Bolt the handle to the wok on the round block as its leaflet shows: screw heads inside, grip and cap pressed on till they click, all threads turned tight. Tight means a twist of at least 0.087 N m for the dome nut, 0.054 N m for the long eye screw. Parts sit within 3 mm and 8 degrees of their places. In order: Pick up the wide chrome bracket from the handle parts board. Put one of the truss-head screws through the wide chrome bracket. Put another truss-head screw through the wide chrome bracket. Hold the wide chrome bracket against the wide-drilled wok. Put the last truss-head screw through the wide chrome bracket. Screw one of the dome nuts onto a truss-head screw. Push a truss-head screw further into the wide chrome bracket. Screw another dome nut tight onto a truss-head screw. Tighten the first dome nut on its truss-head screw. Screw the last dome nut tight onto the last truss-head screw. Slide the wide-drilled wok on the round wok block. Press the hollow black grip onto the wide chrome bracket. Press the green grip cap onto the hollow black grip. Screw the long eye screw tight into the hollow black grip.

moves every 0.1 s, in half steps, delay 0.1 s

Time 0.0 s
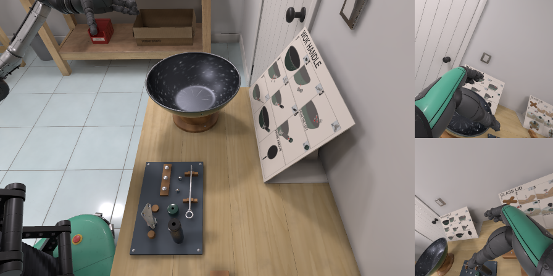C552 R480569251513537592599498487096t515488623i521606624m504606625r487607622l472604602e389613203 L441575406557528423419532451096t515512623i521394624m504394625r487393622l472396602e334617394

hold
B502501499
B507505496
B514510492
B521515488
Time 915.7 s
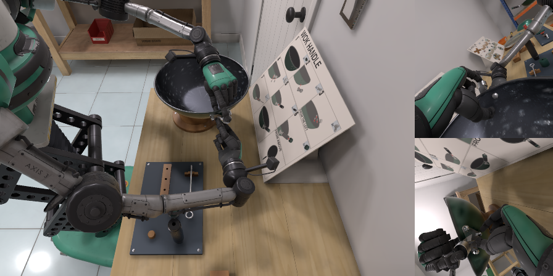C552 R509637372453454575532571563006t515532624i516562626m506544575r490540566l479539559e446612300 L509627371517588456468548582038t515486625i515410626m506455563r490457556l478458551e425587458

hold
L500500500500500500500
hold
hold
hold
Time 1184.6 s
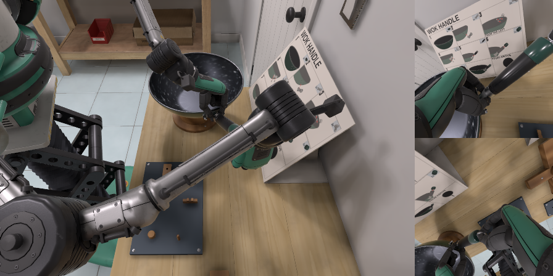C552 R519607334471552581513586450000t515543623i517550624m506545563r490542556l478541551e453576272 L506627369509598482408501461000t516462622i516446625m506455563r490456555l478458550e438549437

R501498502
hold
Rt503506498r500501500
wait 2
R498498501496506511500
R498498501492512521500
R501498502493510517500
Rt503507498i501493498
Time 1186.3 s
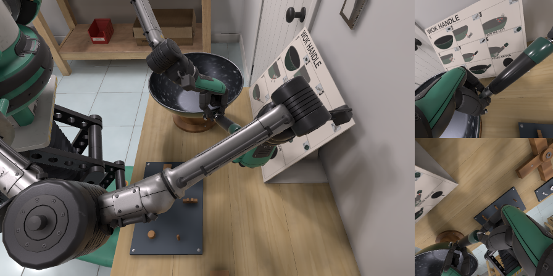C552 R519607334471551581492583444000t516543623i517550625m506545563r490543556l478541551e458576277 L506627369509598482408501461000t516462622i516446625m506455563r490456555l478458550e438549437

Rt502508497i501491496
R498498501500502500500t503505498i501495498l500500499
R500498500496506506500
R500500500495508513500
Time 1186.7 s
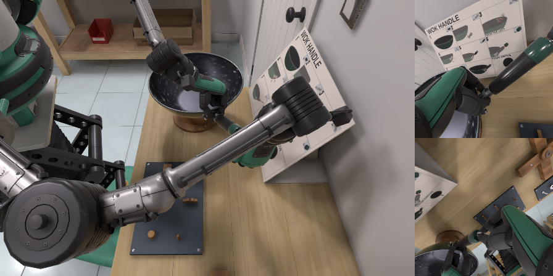C552 R519607334471551581491582444000t516543623i517549624m506545563r490543556l478542551e458576278 L506627369509598482408501461000t516462622i516446625m506455563r490456555l478458550e438549437

R501500502496506511500t502506498
hold
hold
R500500500497504508500e504490505
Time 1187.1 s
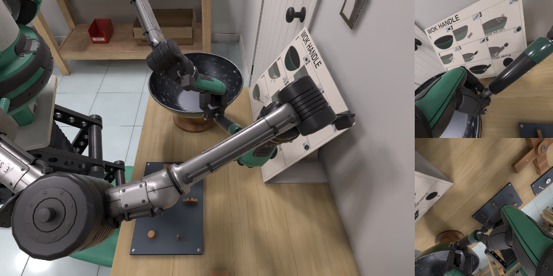C552 R519607334471552581484580443000t516543623i518549624m506545563r490543556l478541550e459576279 L506627369509598482408501461000t516462622i516446625m506455563r490456555l478458550e438549437

R500498500495508513500
R500498500496506511500
Re504492503
hold
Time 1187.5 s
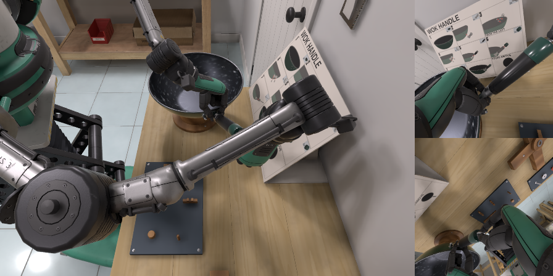C552 R519607334471552581477578442000t516543623i518550624m506545563r490543556l478541550e460574281 L506627369509598482408501461000t516462622i516446625m506455563r490456555l478458550e438549437

hold
Rt502504499i500496499
Rt501501500i500499500
Rt500499500i500501500
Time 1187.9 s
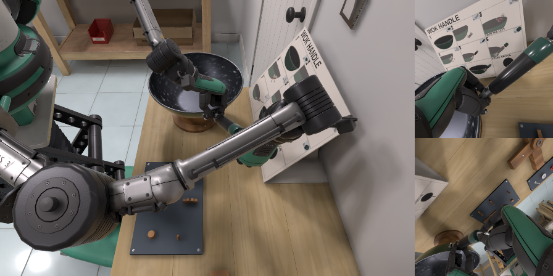C552 R519607334471552581477578442000t516543623i517550625m506545563r490543556l478541550e460573280 L506627369509598482408501461000t516462622i516446625m506455563r490456555l478458550e438549437

Rt500499500
Rt500498500i500502500
Rt500498500i500502500
Rt500494500i499508500m500500502r500499501l500499501
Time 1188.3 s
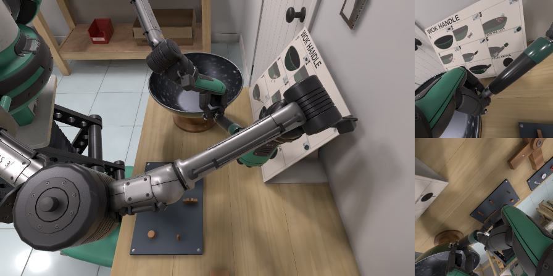C552 R519607334471551581477578442000t515540623i517552625m506545563r490543556l478541550e460573280 L506627369509598482408501461000t516462622i516446625m506455563r490456555l478458550e438549437

Rt500487501i498516500r500498504l500499503
Rt500485501i498518500m500499507r500499504l501498506
Ri499512501m500499504r500499507
Rm500498505
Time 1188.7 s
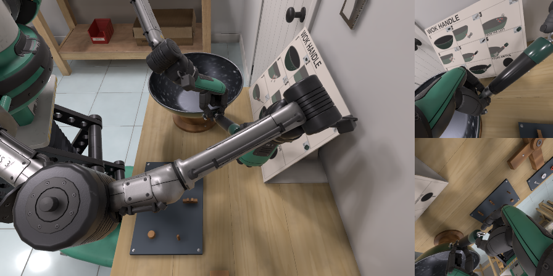C552 R519607334471551581477578442016t515526624i515570625m506544568r490541561l478539556e460573280 L506627369509598482408501461000t516462622i516446625m506455563r490456555l478458550e438549437

Rm500500505r500499505l500500502
R500500500502498495500t500499500m500500505r500500502l500500502
R500500500513478463500m500500502r500500502
R500500500526456430500m500500502l501500502
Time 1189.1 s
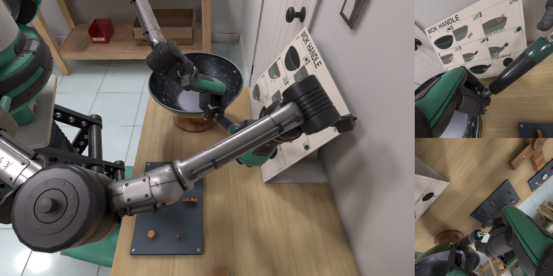C552 R519607335471551581488582444018t515524624i516571626m506543573r490540566l478539558e458574278 L506627369509598482408501461000t516462622i516446625m506455563r490456555l478458550e438549437

R498498496533444411500
R498498496533442407500
R501498497533442407500
R500498500533442407500
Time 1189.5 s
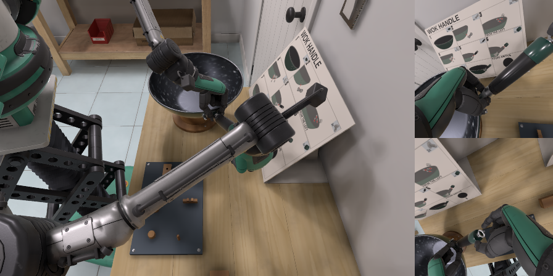C552 R519607334470551581551580468018t515524624i516571626m507543574r490540566l479539559e447574265 L506627369509598482408501461000t516462622i516446625m506455563r490456555l478458550e438549437

R500498500533444411500
R499498498532448414500
R503500496531450416500
R503500496530452419500e482546500
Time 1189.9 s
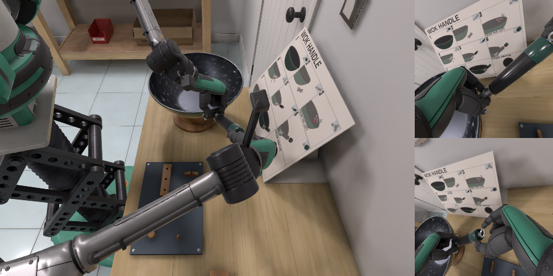C552 R518607335470551580593536512018t515524624i516571626m507543574r490540566l479539559e435571256 L506627369509598482408501461000t516462622i516446625m506455563r490456555l478458550e438549437

R504502498531450416500e492602524
R502504495534446413500
R502502495535444410500
R500502500535442408500
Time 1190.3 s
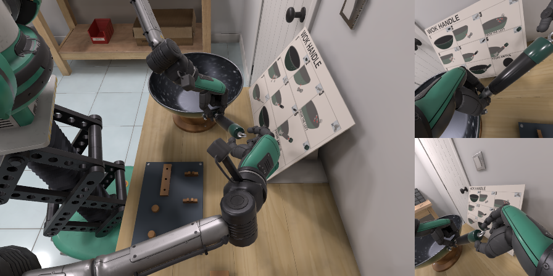C552 R519607334470552580579466551018t515524624i516571626m507543574r490540566l479539559e435593263 L506627369509598482408501461000t516462622i516446625m506455563r490456555l478458550e438549437

R499502503535440408500
R500502504535438408500
R498500505528450424500
R498498505515472457500
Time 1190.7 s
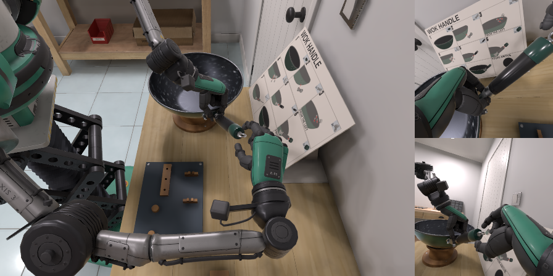C552 R519607334471551581519420557018t515524624i516571626m507543574r490540566l479539559e450600284 L506627369509598482408501461000t516462622i516446625m506455563r490456555l478458550e438549437

R496498502505490487500
hold
R500500500
hold
